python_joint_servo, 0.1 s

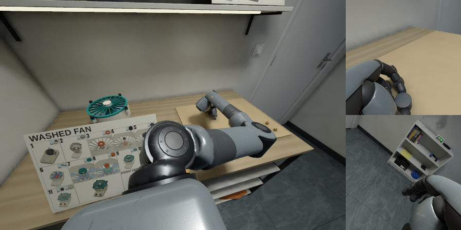R joints -66 102 85 143 85 -68 57, 435 -268 267, 0 0 -100, 100 1 0, 96, tips 17 -13 122, 29 106 123, 6 107 125, -18 107 121. L joints 76 13 113 85 -31 -59 -27, 522 630 10, 47 -19 -86, -42 -91 -3, 14, tips 18 -25 108, 26 -66 109, 6 -44 74, -13 -40 66. Torso joints 581. Base. Head 76 40. Camera 70 82 546, 19 75 -64, 97 -24 0
right.servo_j([-1.149, 1.775, 1.482, 2.500, 1.486, -1.178, 0.987])
right.gripper.move(0.096)
right.move_thumb(0.017, -0.013, 0.122)
right.move_index(0.029, 0.106, 0.123)
right.move_middle(0.006, 0.107, 0.125)
right.move_ring(-0.018, 0.107, 0.121)
left.servo_j([1.318, 0.219, 1.968, 1.479, -0.538, -1.031, -0.469])
left.gripper.move(0.014)
left.move_thumb(0.018, -0.025, 0.108)
left.move_index(0.026, -0.066, 0.109)
left.move_middle(0.006, -0.044, 0.074)
left.move_ring(-0.013, -0.040, 0.066)
torso.move(0.581)
base.move(0.000, 0.000, 0.000)
head.move(1.327, 0.691)

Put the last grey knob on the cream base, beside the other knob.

right.servo_j([-1.149, 1.777, 1.482, 2.499, 1.486, -1.179, 0.987])
right.move_index(0.029, 0.106, 0.124)
left.servo_j([1.316, 0.220, 1.968, 1.477, -0.536, -1.029, -0.470])
left.move_thumb(0.017, -0.025, 0.108)
left.move_index(0.025, -0.064, 0.109)
left.move_middle(0.006, -0.044, 0.075)
